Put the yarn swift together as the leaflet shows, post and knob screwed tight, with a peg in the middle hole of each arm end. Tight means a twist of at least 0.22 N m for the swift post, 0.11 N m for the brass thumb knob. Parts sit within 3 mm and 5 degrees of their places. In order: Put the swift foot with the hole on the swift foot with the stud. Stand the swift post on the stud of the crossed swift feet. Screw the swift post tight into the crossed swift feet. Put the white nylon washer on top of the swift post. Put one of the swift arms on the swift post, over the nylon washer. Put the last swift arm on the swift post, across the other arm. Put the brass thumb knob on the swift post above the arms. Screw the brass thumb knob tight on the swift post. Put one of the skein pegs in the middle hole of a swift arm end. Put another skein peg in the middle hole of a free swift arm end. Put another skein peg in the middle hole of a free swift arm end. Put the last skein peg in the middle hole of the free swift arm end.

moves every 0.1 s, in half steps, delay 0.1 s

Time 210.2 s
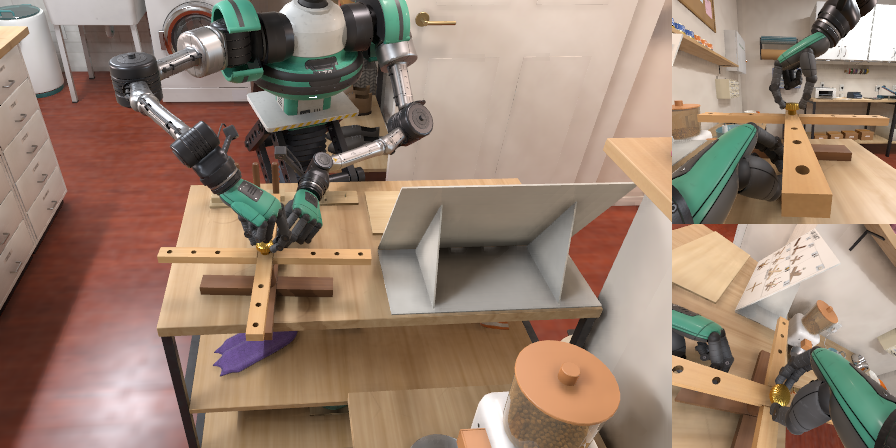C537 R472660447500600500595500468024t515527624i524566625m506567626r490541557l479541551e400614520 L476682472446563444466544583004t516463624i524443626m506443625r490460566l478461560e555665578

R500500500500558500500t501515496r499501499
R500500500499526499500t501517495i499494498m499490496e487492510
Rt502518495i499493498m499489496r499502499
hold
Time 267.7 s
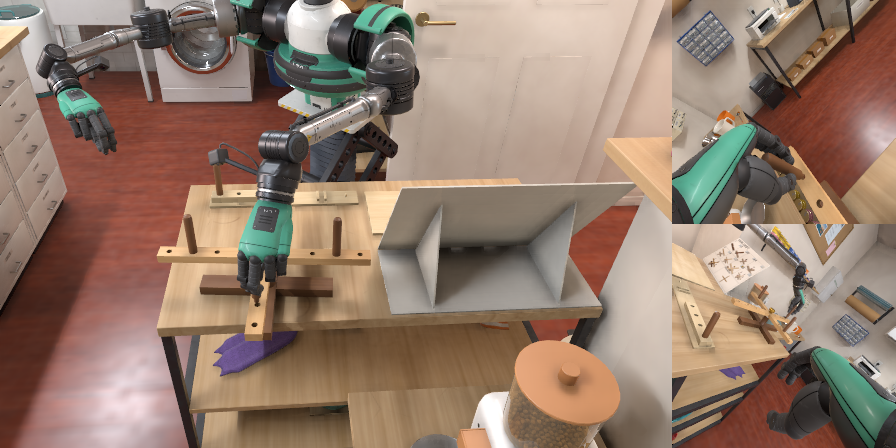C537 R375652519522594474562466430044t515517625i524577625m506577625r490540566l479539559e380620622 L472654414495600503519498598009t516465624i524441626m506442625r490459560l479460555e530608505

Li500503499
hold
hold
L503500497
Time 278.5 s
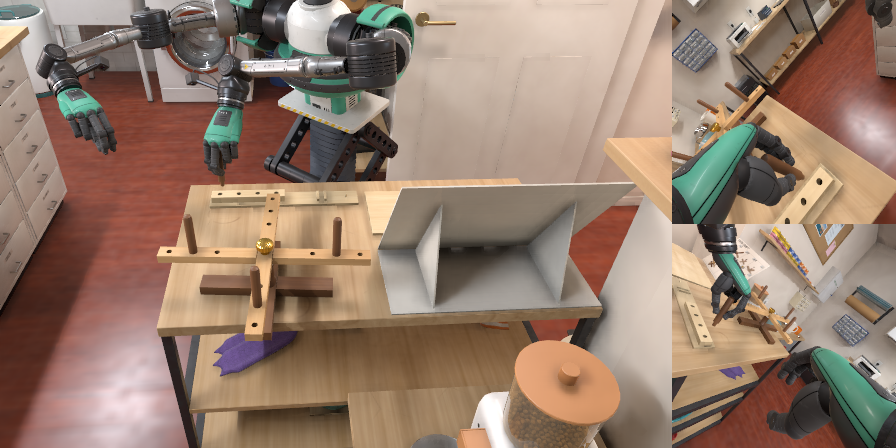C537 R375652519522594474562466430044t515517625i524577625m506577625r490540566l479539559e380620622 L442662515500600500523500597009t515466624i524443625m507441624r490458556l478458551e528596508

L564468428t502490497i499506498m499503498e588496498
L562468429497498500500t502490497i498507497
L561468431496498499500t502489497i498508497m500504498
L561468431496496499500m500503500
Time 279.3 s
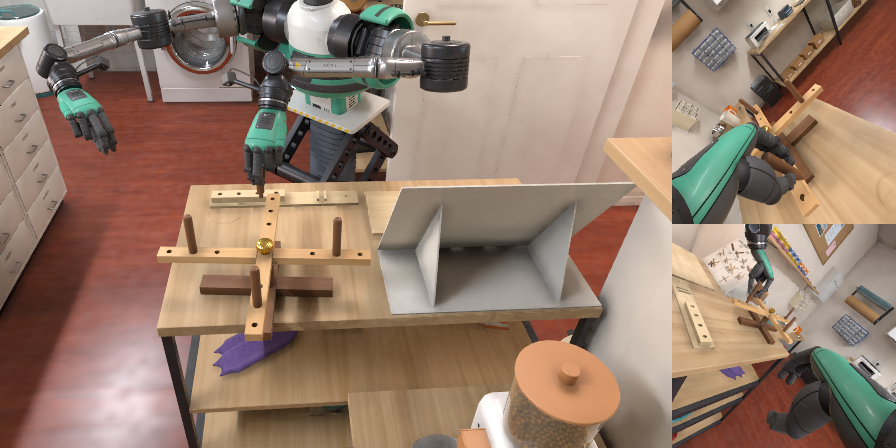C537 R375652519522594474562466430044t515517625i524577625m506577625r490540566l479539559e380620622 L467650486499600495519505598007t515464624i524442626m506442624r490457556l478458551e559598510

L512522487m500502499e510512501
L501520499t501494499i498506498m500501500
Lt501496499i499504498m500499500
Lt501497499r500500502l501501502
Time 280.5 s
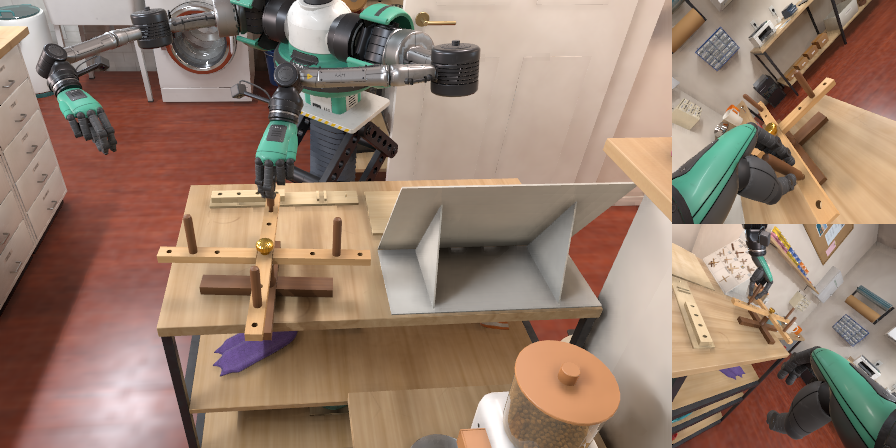C537 R375652519522594474562466430044t515517625i524577625m506577625r490540566l479539559e380620622 L472654482499600493518507598009t515466624i524442626m506441625r490458559l478459554e563601511

hold
Lt501496499
hold
hold
L500506500
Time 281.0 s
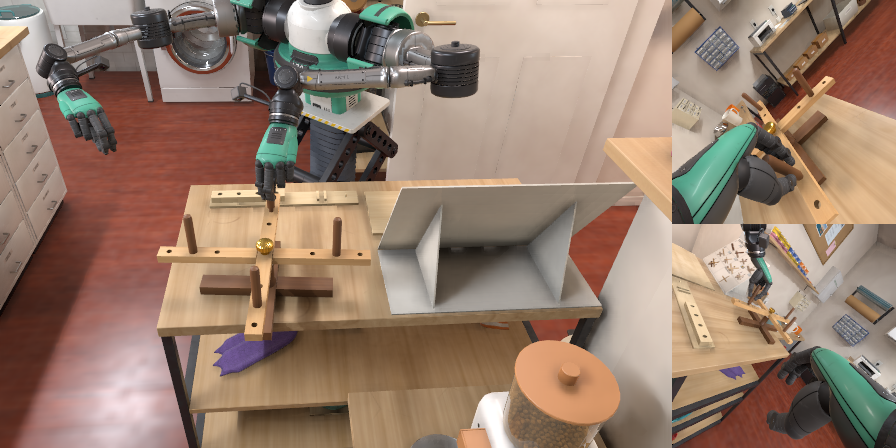C537 R375652519522594474562466430044t515517625i524577625m506577625r490540566l479539559e380620622 L472655482499600494519507598009t515466624i524443626m506441625r490458560l478459554e563601511

L500510500
L500512500
L501510501
L504506501
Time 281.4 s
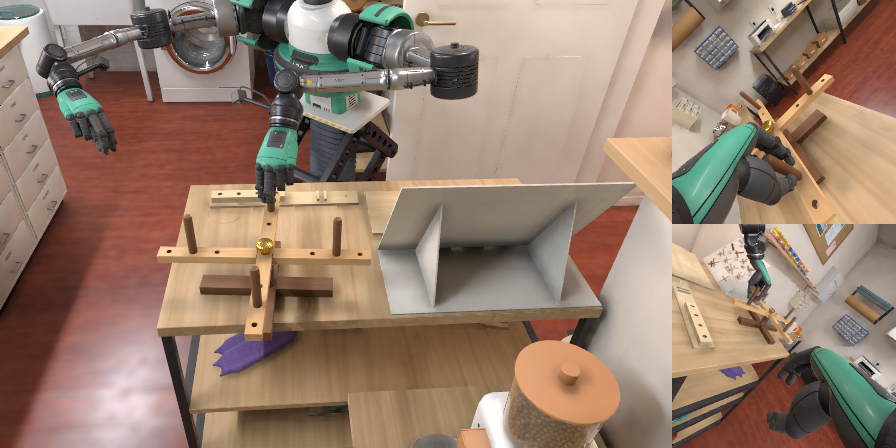C537 R375652519522594474562466430044t515517625i524577625m506577625r490540566l479539559e380620622 L472657482499600494518507598009t515466624i524443626m506441625r490458560l478459554e562602511

L507502501
hold
hold
hold
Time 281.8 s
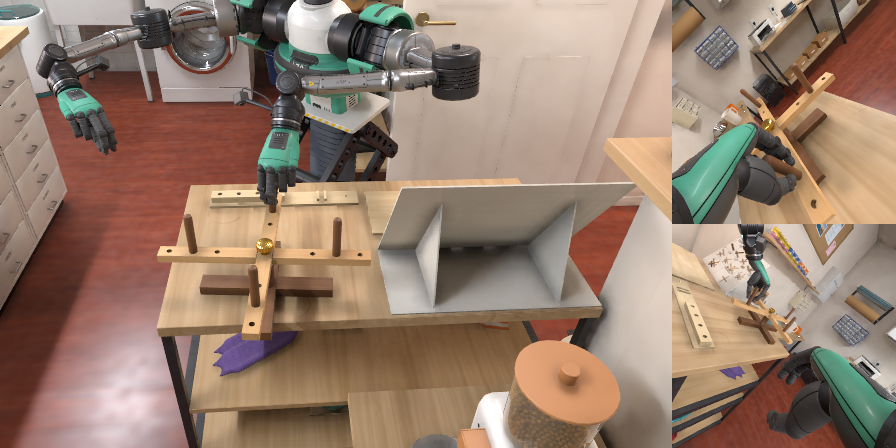C537 R375652519522594474562466430044t515517625i524577625m506577625r490540566l479539559e380620622 L472658482499600493519507598009t515466624i524443626m506441625r490458560l478459554e563602511

Lt501498499i500502499m501500500
Lt500501500i500501500m500501500
Li500499500m500499500
Lt500501500i500498500m499498500
Lt500502500i500497500m500497500
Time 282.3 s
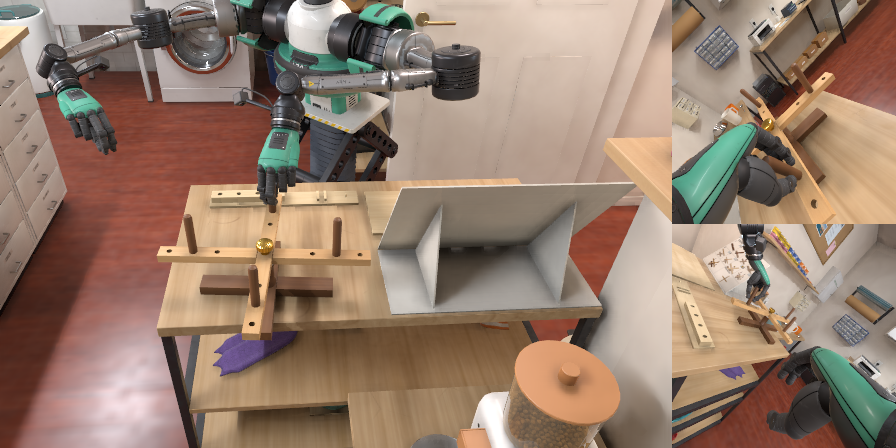C537 R375652519522594474562466430044t515517625i524577625m506577625r490540566l479539559e380620622 L472658482499600494518507598012t515468624i524442626m506440625r490458560l478459554e563602511

Lt500503500i500497500m500496500
Lt500508500i500489500m500491500r500500502l500500502
Lt500513500i500485499m500486500
Lt500515500i500483500m500484501r500500503
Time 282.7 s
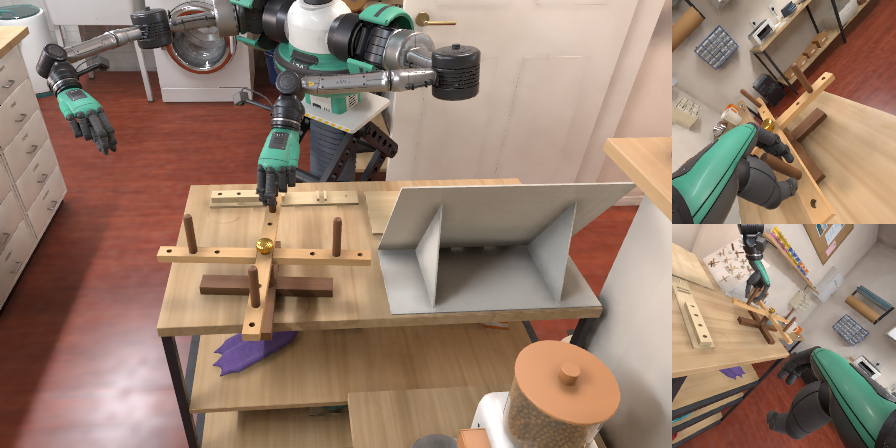C537 R375652519522594474562466430044t515517625i524577625m506577625r490540566l479539559e380620622 L472658482499600494518507598029t515476624i524431626m506431625r490458562l478459556e563602511

Lt500510500m500490501l500500502
Lr500500502
Lr500500502
Ll500501501
Lr500501501
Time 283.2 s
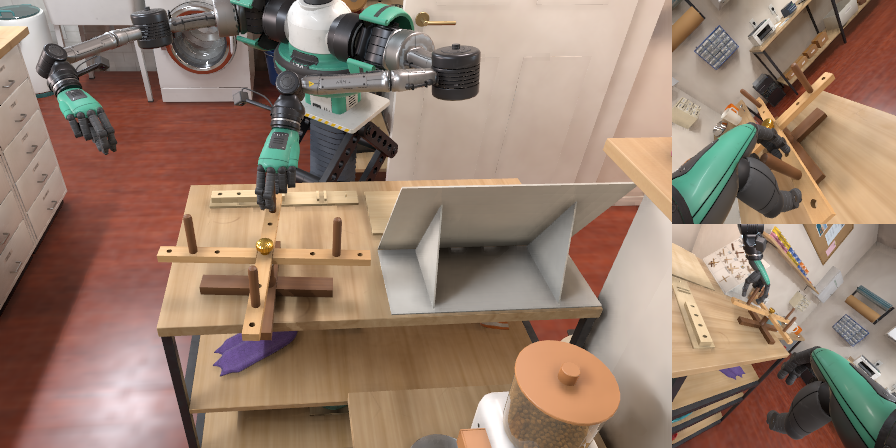C537 R375652519522594474562466430044t515517625i524577625m506577625r490540566l479539559e380620622 L472658482499600494518507598050t515485624i524420626m506421626r490459565l478459558e563602511

L500486500
L500464500r500501501l501500501
L500438500l501501501
L500418500
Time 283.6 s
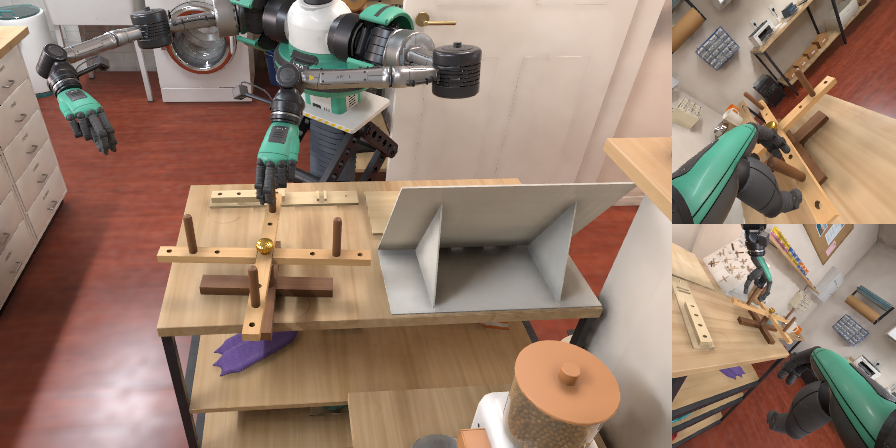C537 R375652519522594474562466430044t515517625i524577625m506577625r490540566l479539559e380620622 L472653482499600494519507598050t515486624i524420626m506421626r490460566l478460559e563601511

L499416518e496468507
L495432551
L494448575
L492458586
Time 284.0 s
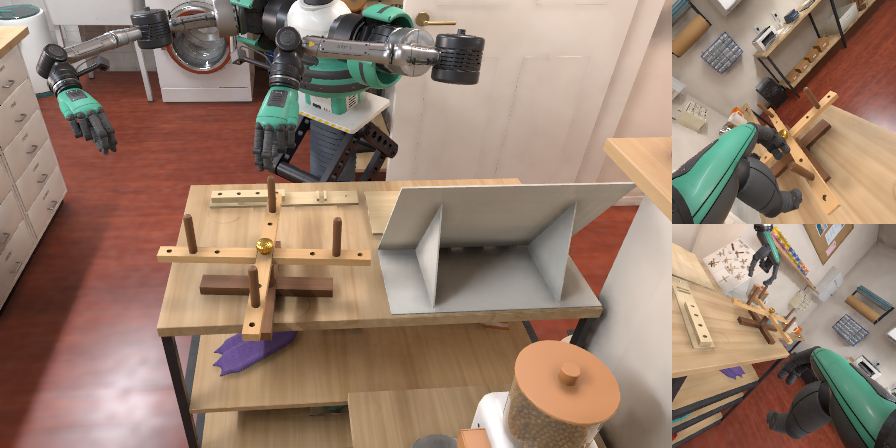C537 R375652519522594474562466430044t515517625i524577625m506577625r490540566l479539559e380620622 L472637489498600493519507598050t515486624i524420626m506421626r490460566l479461559e563596512

L492464589
L492466589
L493470577
L494478558e476470505
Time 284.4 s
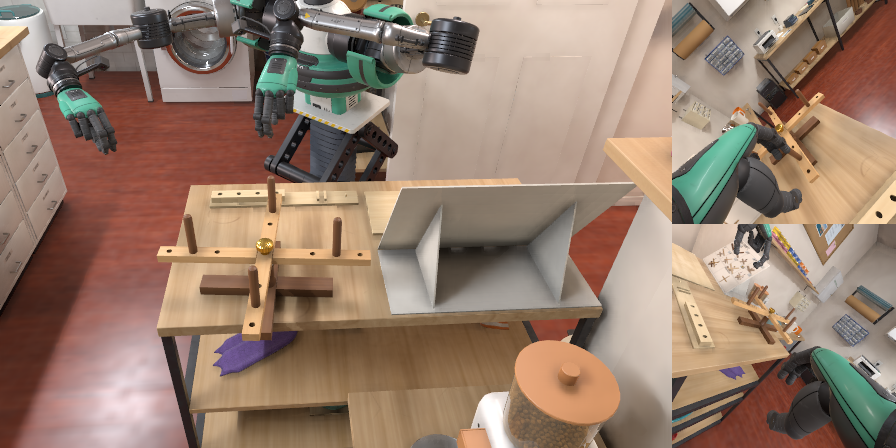C537 R375652519522594474562466430044t515517625i524577625m506577625r490540566l479539559e380620622 L470628509498600493519507598050t515486624i524420626m506421626r490460566l479461559e558589513

L498488537
L499494516
hold
hold
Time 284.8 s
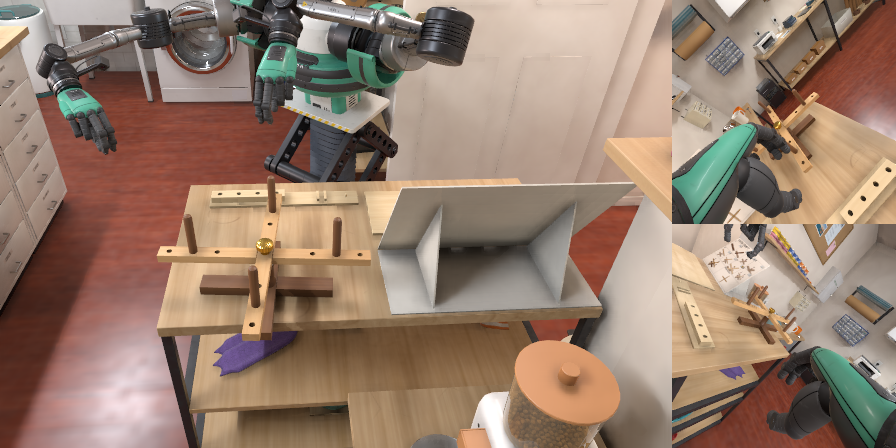C537 R375652519522594474562466430044t515517625i524577625m506577625r490540566l479539559e380620622 L470627514499600493519507598050t515486624i524420626m506421626r490460566l479461559e556586513

hold
hold
hold
hold
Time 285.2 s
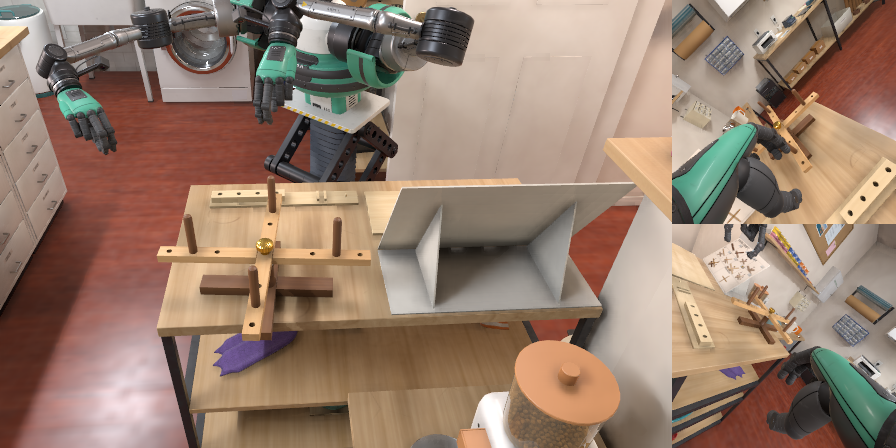C537 R375652519522594474562466430044t515517625i524577625m506577625r490540566l479539559e380620622 L470627514499600493519507598050t515486624i524420626m506421626r490460566l479461559e556586513

hold
hold
hold
hold
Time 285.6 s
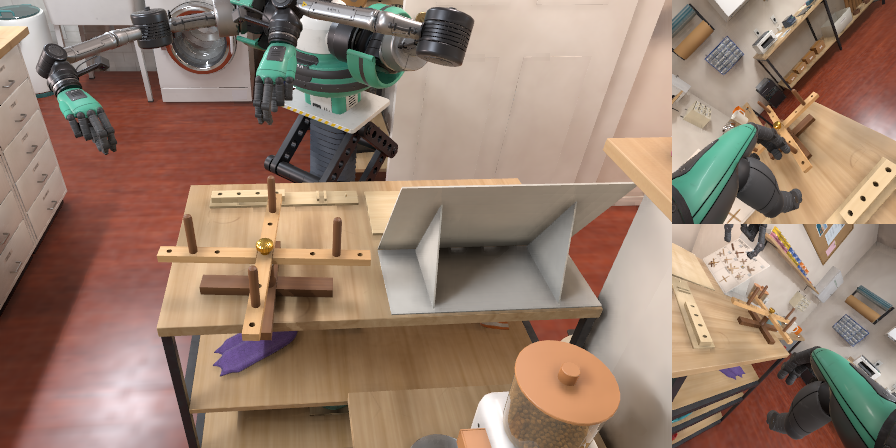C537 R375652519522594474562466430044t515517625i524577625m506577625r490540566l479539559e380620622 L470627514499600494519507598050t515486624i524420626m506421626r490460566l479461559e556586513

done
